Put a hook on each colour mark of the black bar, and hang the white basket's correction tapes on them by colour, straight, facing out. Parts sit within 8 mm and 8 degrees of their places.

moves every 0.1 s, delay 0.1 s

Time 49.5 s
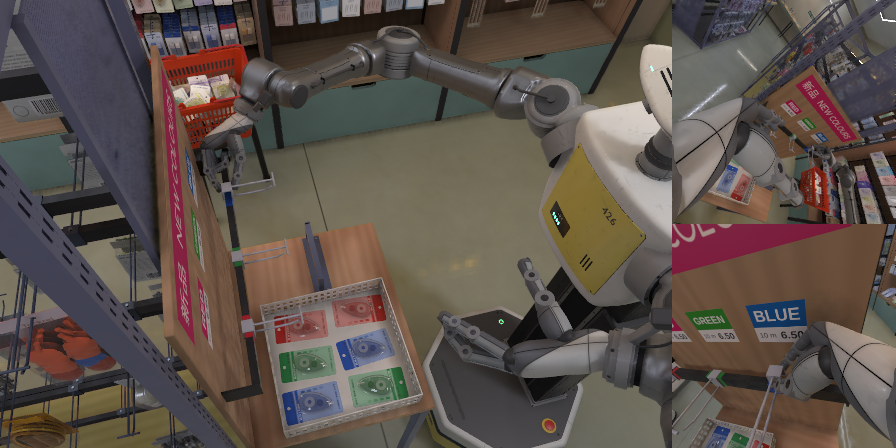C555 R444706421511570429402498482005t516536634i517567636m507549568r488547560e539689507 L550647326456519588579463548103t509510633i525388635m506387635r489387631e614693243

hold
Rt505521493
Rt505521493
Rt505521493
R502499501502500501500t505521493
R502499500505500501500t505521493
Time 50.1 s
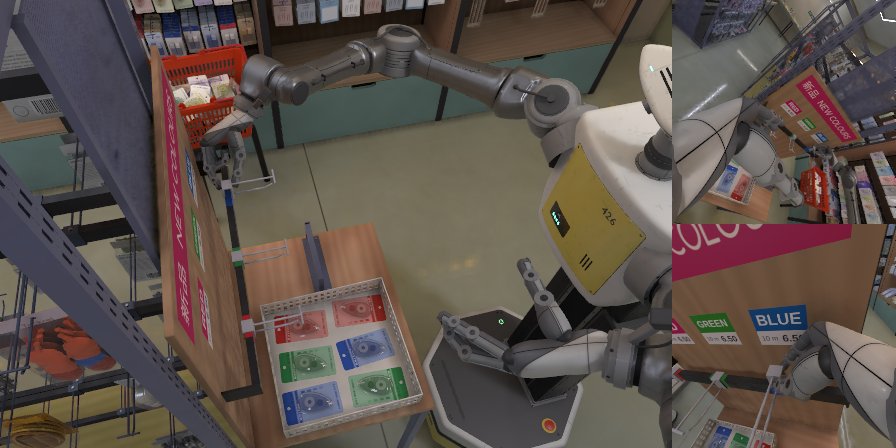C555 R444705421511570430402498482005t516536634i517567636m507549568r488547560e539689507 L550647326456519588579462548103t509510633i525388635m506387635r489387631e614693243

R502500500509500502500t505521493
R502501499511500503500t506521493
R502500500510501503500t506521493
R501500500507500502500t506521493
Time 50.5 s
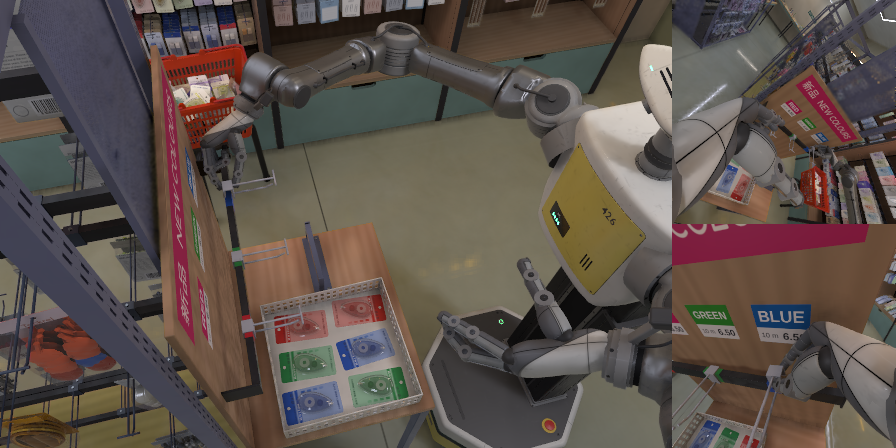C555 R445706421509579439402497482005t516536634i517567636m507549568r488547560e538686506 L550647326456519588579462548103t509510633i525388635m506387635r489387631e614693243

R499503500504500501500t506521493
R498508499t506521493
R499513499t506521493
R501516500t506521493
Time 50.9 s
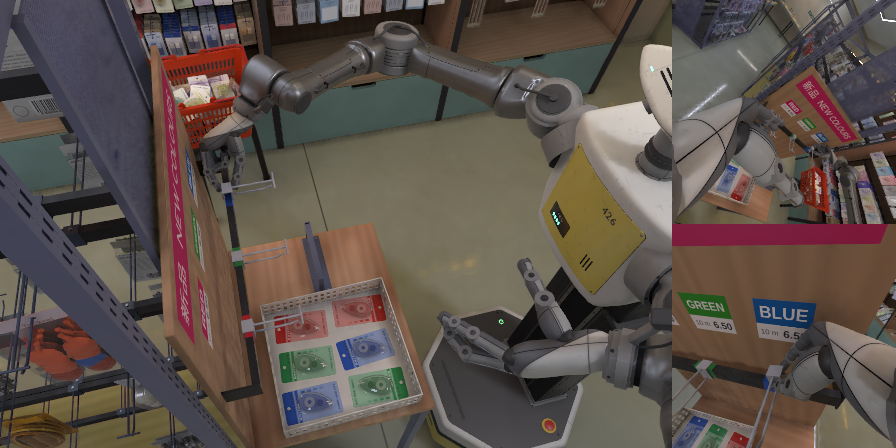C555 R444708421507582444402497482005t516536634i517567636m507549568r488547560e537687505 L550647326456519588579462548103t509510633i525388635m506387635r489387631e614693243

R502515501t506521493
R502511501t506520493
R502507501t506520493
Rt506520493
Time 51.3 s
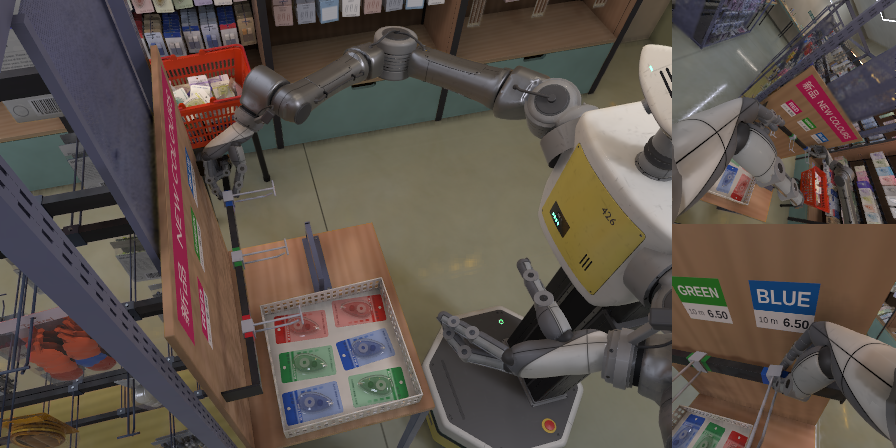C555 R444715421507582444402497482005t516537634i517568636m507549568r488547560e537689505 L550647326456519588579462548103t509510633i525388635m506387635r489387631e614693243

Rt506520493
Rt506520493
Rt504515495i501485495
Rt501505499i500495499
Rt500499500i501500500
